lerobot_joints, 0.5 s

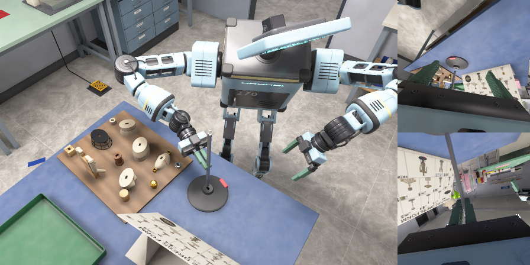R joints -37 110 49 133 -19 -23 110, 527 -192 196, 77 60 -21, -61 79 0, 8. L joints -23 137 54 113 130 -42 -30, 489 110 201, 13 -55 -82, 98 21 1, 110. Torso joints 389. Base. Camera 1129 -148 1092, -64 -8 -76, -12 99 0
{"right_j1.pos": -36.5, "right_j2.pos": 110.3, "right_j3.pos": 48.5, "right_j4.pos": 132.9, "right_j5.pos": -18.9, "right_j6.pos": -23.4, "right_j7.pos": 109.7, "right_grip.pos": 7, "left_j1.pos": -22.8, "left_j2.pos": 137.0, "left_j3.pos": 53.6, "left_j4.pos": 113.1, "left_j5.pos": 129.8, "left_j6.pos": -41.6, "left_j7.pos": -29.7, "left_grip.pos": 100, "t1.pos": 389.1, "forward.pos": 0.0, "left.pos": 0.0, "turn_left.pos": 0.0}

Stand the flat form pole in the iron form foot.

{"right_j1.pos": -41.5, "right_j2.pos": 110.0, "right_j3.pos": 51.2, "right_j4.pos": 132.1, "right_j5.pos": -24.5, "right_j6.pos": -23.5, "right_j7.pos": 112.4, "right_grip.pos": 0, "left_j1.pos": -22.7, "left_j2.pos": 136.9, "left_j3.pos": 53.5, "left_j4.pos": 113.2, "left_j5.pos": 129.8, "left_j6.pos": -41.6, "left_j7.pos": -29.7, "left_grip.pos": 100, "t1.pos": 389.1, "forward.pos": 0.0, "left.pos": 0.0, "turn_left.pos": 0.0}
